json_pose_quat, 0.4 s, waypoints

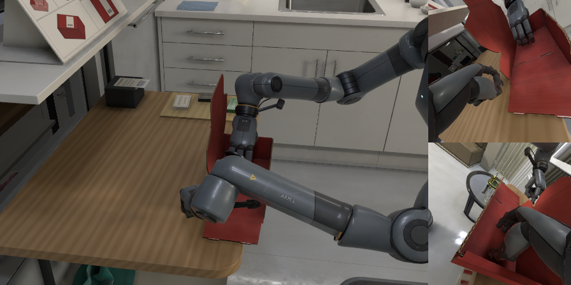R 562 -47 799, 0 -2 -100, 14 99 -2, 52, tips 17 12 124, 27 82 125, 6 80 125, -16 81 121. L 653 215 810, 9 -19 -98, -44 87 -21, 0, tips 35 -78 94, 30 -110 120, 6 -40 64, -13 -38 59. Base. Camera 529 997 1487, 10 -85 -51, -99 -12 1
{"right": {"position": [0.562, -0.047, 0.799], "rotation": [0.001, 0.070, 0.997, -0.008], "gripper": 0.052, "thumb": [0.017, 0.012, 0.124], "index": [0.027, 0.082, 0.125], "middle": [0.006, 0.080, 0.125], "ring": [-0.016, 0.081, 0.121]}, "left": {"position": [0.653, 0.215, 0.810], "rotation": [0.022, -0.229, 0.968, -0.104], "gripper": 0.000, "thumb": [0.035, -0.078, 0.094], "index": [0.030, -0.110, 0.120], "middle": [0.006, -0.040, 0.064], "ring": [-0.013, -0.038, 0.059]}, "base": [0.000, 0.000, 0.000]}

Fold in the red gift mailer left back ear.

{"right": {"position": [0.561, -0.050, 0.792], "rotation": [-0.001, 0.071, 0.997, -0.020], "thumb": [0.017, 0.013, 0.124], "index": [0.026, 0.078, 0.125], "middle": [0.006, 0.084, 0.126]}, "left": {"position": [0.600, 0.194, 0.815], "rotation": [0.018, -0.262, 0.962, -0.070], "index": [0.029, -0.110, 0.120]}}
